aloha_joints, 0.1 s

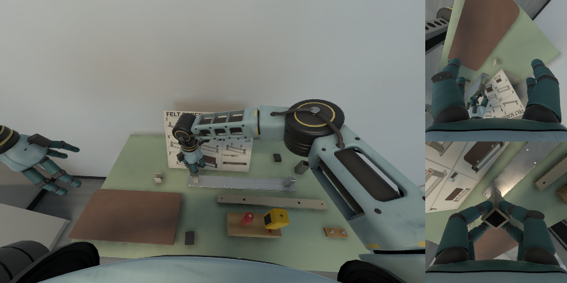R joints 91 -5 -109 76 -84 72 35, 416 101 155, -1 1 -100, -71 -70 0, 9, tips 19 -13 129, 19 12 129, -19 13 129, -19 -14 129. L joints 116 115 -98 127 -82 101 50, 302 430 312, 10 -15 -98, 81 58 0, 112, tips 19 66 131, 19 -66 131, -19 -66 131, -19 66 131. Torso joints 764. Base. Camera 129 7 678, 63 3 -78, 5 -100 0
[2.024, 2.009, -1.704, 2.220, -1.434, 1.768, 0.876, 1.00, 0.019, 0.066, 0.131, 0.019, -0.066, 0.131, -0.019, -0.066, 0.131, -0.019, 0.066, 0.131, 1.587, -0.094, -1.897, 1.326, -1.461, 1.251, 0.616, 0.08, 0.019, -0.013, 0.129, 0.019, 0.012, 0.129, -0.019, 0.013, 0.129, -0.019, -0.014, 0.129, 0.764, 0.000, 0.000, 0.000]

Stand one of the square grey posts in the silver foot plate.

[2.024, 2.008, -1.705, 2.219, -1.435, 1.768, 0.876, 1.00, 0.019, 0.066, 0.131, 0.019, -0.066, 0.131, -0.019, -0.066, 0.131, -0.019, 0.066, 0.131, 1.534, -0.114, -1.934, 1.286, -1.492, 1.210, 0.608, 0.00, 0.018, 0.002, 0.122, 0.020, -0.015, 0.113, -0.018, -0.015, 0.112, -0.018, 0.016, 0.110, 0.764, 0.000, 0.000, 0.000]
